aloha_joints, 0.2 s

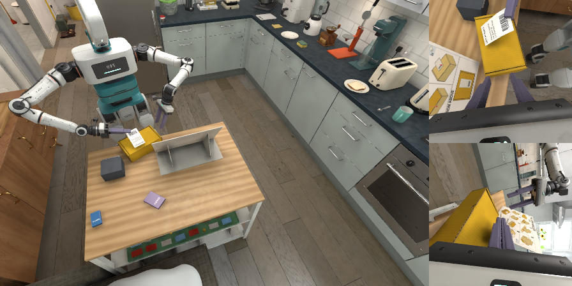R joints 75 63 -118 115 -148 -19 -43, 411 -67 909, 31 91 -28, 41 14 90, 0. L joints 74 49 -79 102 -83 72 -36, 453 126 910, -3 -43 -90, -100 -5 5, 53. Torso joints 375. Base. Camera 1485 -149 1913, -53 37 -76, 55 83 2
[1.287, 0.853, -1.377, 1.788, -1.457, 1.259, -0.634, 0.42, 1.316, 1.103, -2.057, 2.005, -2.579, -0.331, -0.756, 0.00, 0.375, 0.000, 0.000, 0.000]

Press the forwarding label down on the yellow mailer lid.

[1.290, 0.730, -1.393, 1.763, -1.477, 1.259, -0.458, 0.41, 1.228, 1.087, -2.022, 1.967, -2.561, -0.352, -0.821, 0.00, 0.376, 0.000, 0.000, 0.000]
